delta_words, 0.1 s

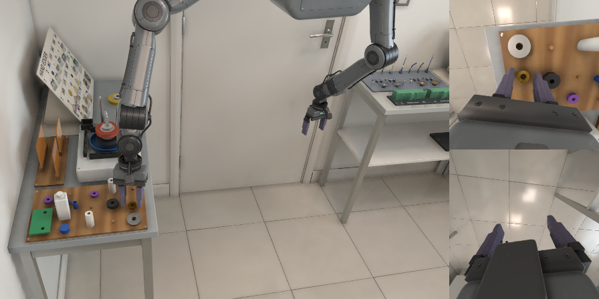R 516 1107 1644, 0 100 0, 87 0 49, 94. L -211 941 929, 1 98 -18, -100 2 4, 40. Base. Camera 1777, 5 61 79, 100 -8 0

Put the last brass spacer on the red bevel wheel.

R right 0 L down 6 tipaway 0 B500500500
